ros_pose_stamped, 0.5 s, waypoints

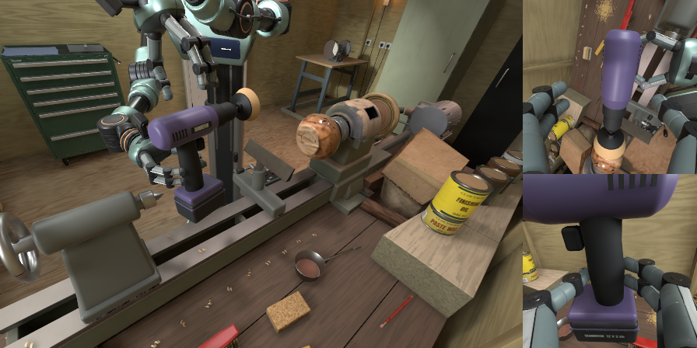R 740 126 1139, 47 89 1, 89 -47 -1, 35, tips 0 -30 145, 12 22 147, -12 22 147. L 705 125 1289, 20 35 -92, -44 -80 -40, 100, tips 0 59 145, 12 -58 147, -12 -58 147. Camera 1094 288 1413, -80 -4 -59, -11 99 8
right_pose: {position: {x: 0.7402, y: 0.1263, z: 1.1389}, orientation: {x: -0.605, y: -0.361, z: -0.606, w: 0.371}}
right_gripper: {position: 0.0351}
right_thumb: {thumb_x: 0.0000, thumb_y: -0.0304, thumb_z: 0.1453}
right_index: {index_x: 0.0115, index_y: 0.0217, index_z: 0.1466}
right_middle: {middle_x: -0.0115, middle_y: 0.0221, middle_z: 0.1466}
left_pose: {position: {x: 0.7049, y: 0.1255, z: 1.2890}, orientation: {x: -0.948, y: 0.246, z: -0.053, w: 0.198}}
left_gripper: {position: 0.1002}
left_thumb: {thumb_x: 0.0000, thumb_y: 0.0593, thumb_z: 0.1452}
left_index: {index_x: 0.0115, index_y: -0.0583, index_z: 0.1466}
left_middle: {middle_x: -0.0115, middle_y: -0.0576, middle_z: 0.1469}

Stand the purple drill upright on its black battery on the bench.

right_pose: {position: {x: 0.7396, y: 0.1270, z: 1.1419}, orientation: {x: -0.606, y: -0.357, z: -0.604, w: 0.374}}
right_gripper: {position: 0.0206}
right_thumb: {thumb_x: 0.0000, thumb_y: -0.0008, thumb_z: 0.1341}
right_index: {index_x: 0.0115, index_y: -0.0034, index_z: 0.1367}
right_middle: {middle_x: -0.0115, middle_y: -0.0044, middle_z: 0.1357}
left_pose: {position: {x: 0.7013, y: 0.1138, z: 1.2848}, orientation: {x: -0.941, y: 0.262, z: -0.051, w: 0.208}}
left_gripper: {position: 0.1009}
left_thumb: {thumb_x: 0.0000, thumb_y: 0.0600, thumb_z: 0.1454}
left_index: {index_x: 0.0115, index_y: -0.0581, index_z: 0.1468}
left_middle: {middle_x: -0.0115, middle_y: -0.0573, middle_z: 0.1470}
